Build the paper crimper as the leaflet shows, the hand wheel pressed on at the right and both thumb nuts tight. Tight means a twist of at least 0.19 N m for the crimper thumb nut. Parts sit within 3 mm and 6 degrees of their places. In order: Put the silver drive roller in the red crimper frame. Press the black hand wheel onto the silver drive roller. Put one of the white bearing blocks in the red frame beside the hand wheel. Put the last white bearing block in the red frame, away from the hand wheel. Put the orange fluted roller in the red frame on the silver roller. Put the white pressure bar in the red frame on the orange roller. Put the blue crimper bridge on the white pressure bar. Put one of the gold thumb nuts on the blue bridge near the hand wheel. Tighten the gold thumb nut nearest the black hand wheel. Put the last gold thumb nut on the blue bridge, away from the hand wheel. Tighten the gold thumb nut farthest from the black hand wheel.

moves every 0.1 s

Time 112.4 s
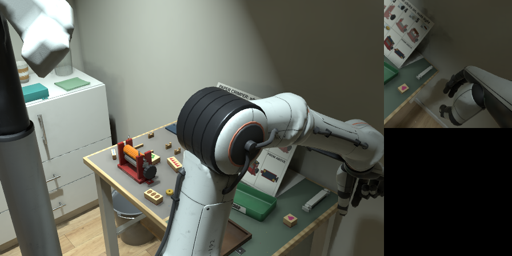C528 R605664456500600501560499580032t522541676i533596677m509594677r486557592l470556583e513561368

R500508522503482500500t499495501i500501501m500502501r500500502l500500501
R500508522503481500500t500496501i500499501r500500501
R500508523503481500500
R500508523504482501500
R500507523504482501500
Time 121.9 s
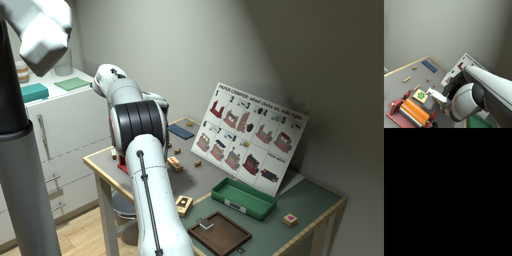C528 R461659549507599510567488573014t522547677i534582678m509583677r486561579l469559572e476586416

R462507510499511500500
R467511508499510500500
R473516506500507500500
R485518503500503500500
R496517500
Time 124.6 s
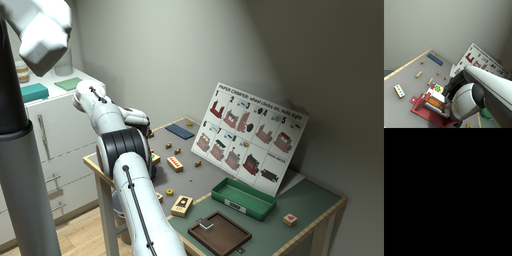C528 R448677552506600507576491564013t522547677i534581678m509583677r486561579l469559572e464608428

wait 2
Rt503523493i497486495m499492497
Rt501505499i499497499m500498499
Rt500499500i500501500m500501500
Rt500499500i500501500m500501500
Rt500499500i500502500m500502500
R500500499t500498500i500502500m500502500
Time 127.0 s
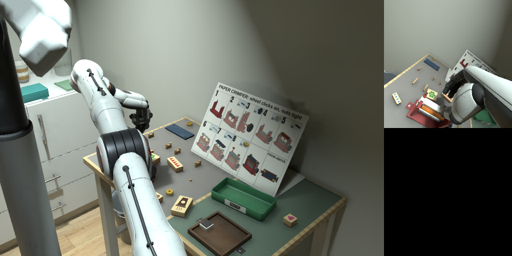C528 R448660552506600507576491564032t522539677i534594678m509593678r486557594l470555585e464609428

B500505500
B500511500
B500519500
B499527500
B499534500
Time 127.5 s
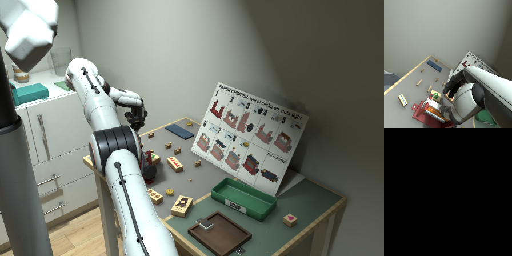C528 R441660557506600507576491564032t522539677i534594678m509593678r486557594l470555585e458609433

B500540500
B500546500
B499552499
R500499498 B499556499
B499561500
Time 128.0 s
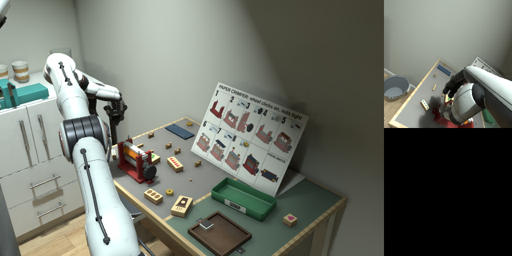C528 R423661569506600507576491564032t522539677i534594678m509593678r486557594l470555585e436609447

B499564500
B499567500
B499570500
B499571500
B499572499
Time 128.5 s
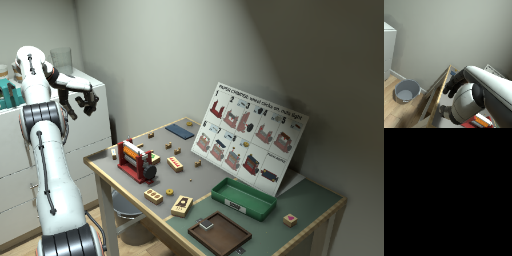C528 R389660591506600507576491564032t522539677i534594678m509593678r486557594l470555585e405609467

B499571499
B499570500
B499569500
B499567500
B499563500
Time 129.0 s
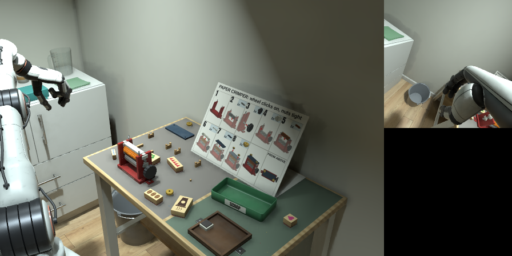C528 R357661611507600507576491564032t522539677i534594678m509593678r486557594l470555585e373608487

B499560500
B500555499
B500550499
B499544500
B499538500
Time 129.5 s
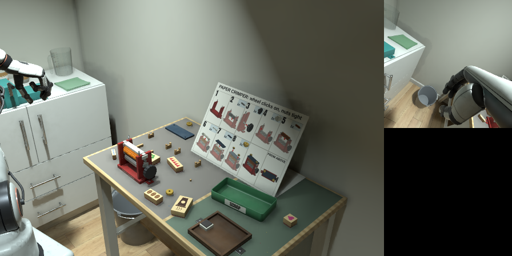C528 R335660626507600507576491564032t522539677i534594678m509593678r486557594l470555585e349608503

B500531500
B500524500
B500517500
B500510500
hold
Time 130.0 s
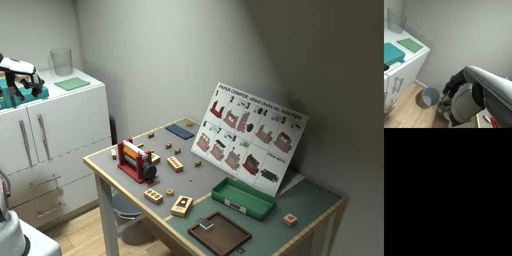C528 R323660634507600507576491564032t522539677i534594678m509593678r486557594l470555585e339608510

hold
hold
Rt500497500i500505501m500497498
Rt499482503i497522504m499482485
Rt499462502i496539502m498473461
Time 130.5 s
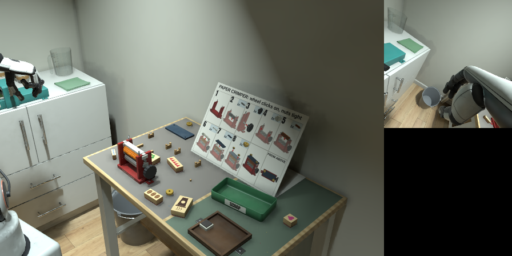C528 R323660634507600507576491564039t521534678i533602680m509586673r486557594l470555585e339608510

Rt500456499i491540498m499476444
Rt501465496i493532494m500489454
Rt501480496m501499473
Ri496507498m501499487
Rm501499493
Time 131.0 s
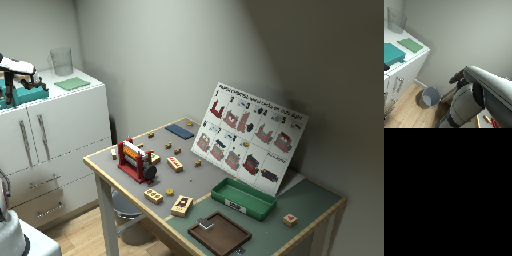C528 R323660634507600507576491564100t522485675i524649676m508563609r486557594l470555585e339608510

hold
R501499498t500501500i499499500
R511500498t500507501i500495501
R524502497501500501500t500512501i500490501
R539505496502500503500t500515501i500491500
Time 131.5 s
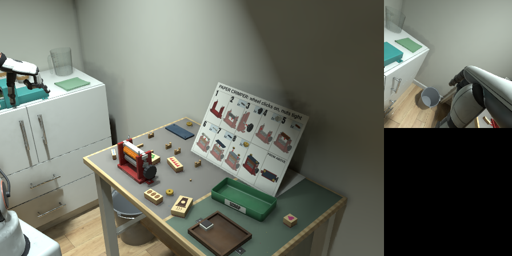C528 R328661634506600507576491564087t522492676i522639679m509562606r486557594l470555585e342603508

R548506495503499504500t500513500i500492499
R553507495503499504500t499513500i499492499
R554507495503500504500t499513500i499489500
R554507496503500503500t500513500i500489500
R555507496504500503500t500511500i500488500
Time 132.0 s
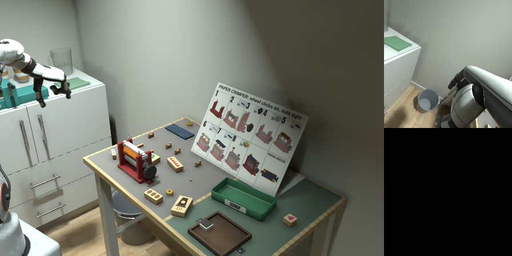C528 R355666633499599512576493565057t521513677i521622678m509562606r486557594l470555585e357587500

R553507495504500504500t500509496i500489497
R554507495503500504500t500509490i500488489
R555507496503500503500t501509484
R554507496503500503500i501496491
R554507496503500503500t500503493i501498495
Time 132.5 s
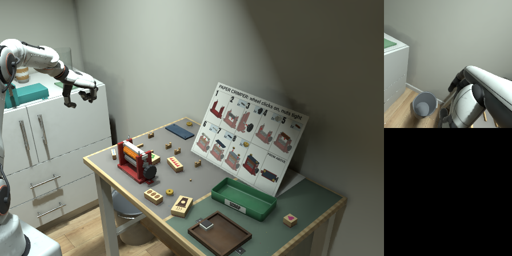C528 R384671631492598517576495565034t522529661i521606667m509562606r486557594l470555585e370581496

R554507495503500503500t501504493i502496491
R554508495503499503500t500500499i500499496
R554507496504499503500
R554507496504500503500
R555508496503500503500
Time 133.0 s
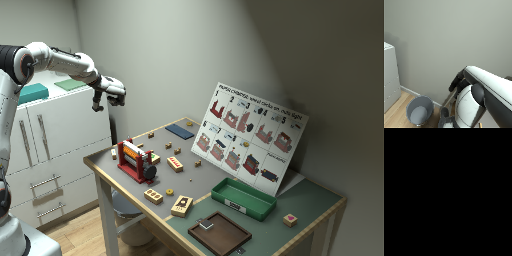C528 R413675630486597522575496566032t522529659i522604661m509562606r486557594l470555585e382581495

R554508496503500503500
R554508496503500503500
R554507496504500503500
R554507496504500503500
R554507495503500503500
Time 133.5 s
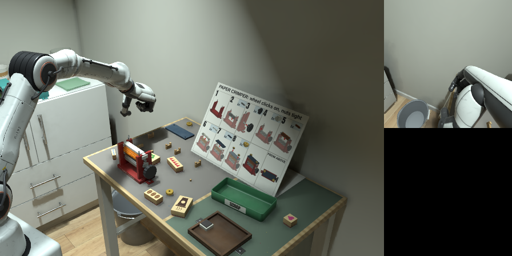C528 R442680629479594526575498567032t522529659i522604661m509562606r486557594l470555585e396587497

R554508496503500503500
R553508496504500503500
R553508496504500503500
R554507496504500503500
R553508496504500503500
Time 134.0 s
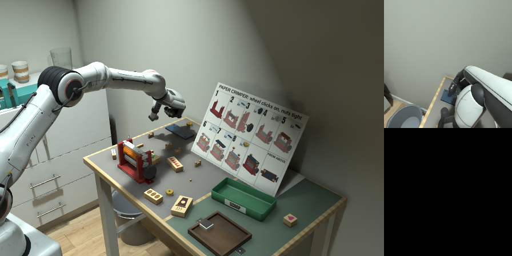C528 R471685628473592530574499567032t522529659i522604661m509562606r486557594l470555585e412599499

R546512498503500503500
R537517499503500503500
R521520501
R506518503
R498513503
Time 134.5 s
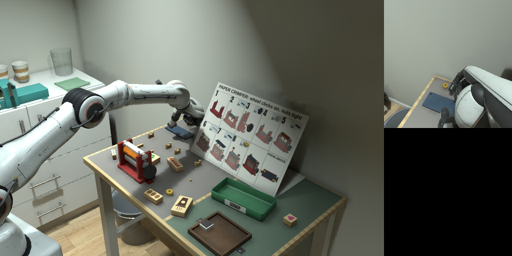C528 R487693628469589533573501568032t522529659i522604661m509562606r486557594l470555585e423616502

R497508501
R498503500
hold
hold
hold
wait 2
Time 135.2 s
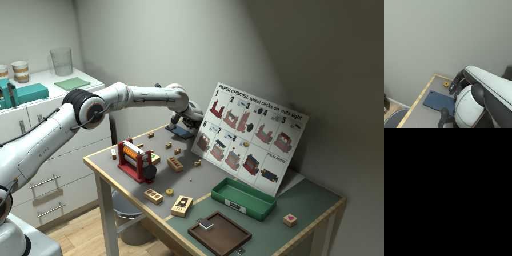C528 R487697629470589533574500567032t522529659i522604661m509562606r486557594l470555585e423616502

R498499500
hold
R498499500
hold
hold
R499506500
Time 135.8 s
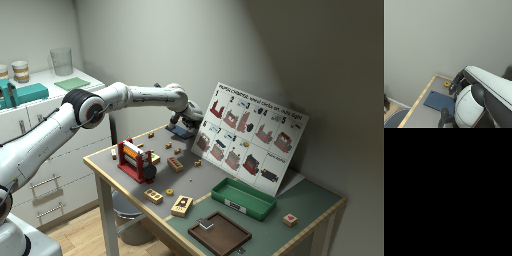C528 R486697629470589533574500567032t522529659i522604661m509562606r486557594l470555585e422616502

R498513502501500500500
R498516502
R498512501
R498506501
R498504500
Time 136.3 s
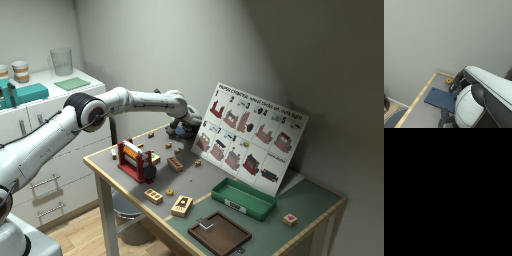C528 R485703630470589534574499567032t522529659i522604661m509562606r486557594l470555585e423620504

hold
hold
hold
Rt501503495i501497495
Rt501505496i501495496
Ri501495497
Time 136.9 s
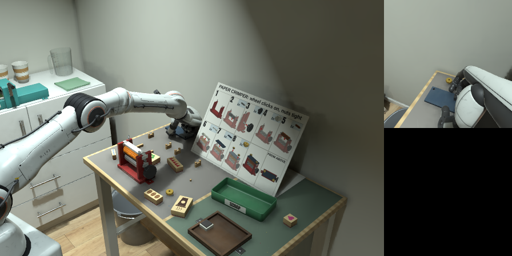C528 R485704630470589534574499567027t523533655i523600657m509562606r486557594l470555585e423620504

Rt500503499i500496499
Rt499499502i500498499m500500499
Rt500503501i501494498m500500496r500501497l500501498
Rt500508500i501491497m500499495r500500496l501500496
Rt501510498i502491496m500500495r500500496l501501496
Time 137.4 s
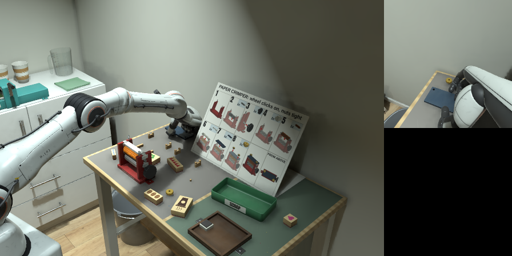C528 R485704630470589534574499567027t523532657i523599657m509561602r486557591l470556582e423620504

Rt501511496i502490497m500500495r500500496l501501496
Rm500500496r500500496l501501496
Ri501490497m500500496r500500496
Rm501500496r499501496l500501497
Rm501500496r499501496l500501497
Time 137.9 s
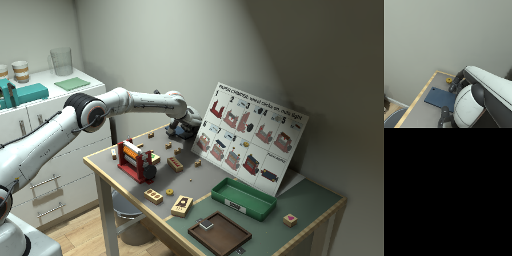C528 R485704631470589534574499567027t523532657i524599657m509562595r486558584l470557576e423620504

R500498499m500500496r499501496l500501497
R500496499m500501496r500501497l500501497
R500492499
R500488499m500502498r500502498l500501498
R500487499
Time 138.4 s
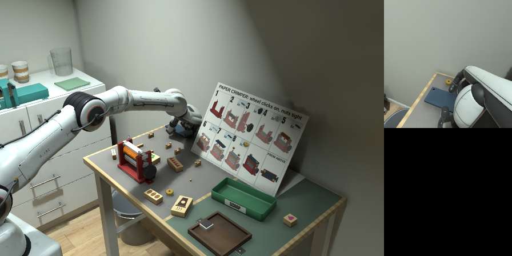C528 R485702631470589534574499567028t523532657i523599657m509563590r486559580l469559573e423619503

R500486499
R499486499r499502499
R499489499
R499494499
R500497499
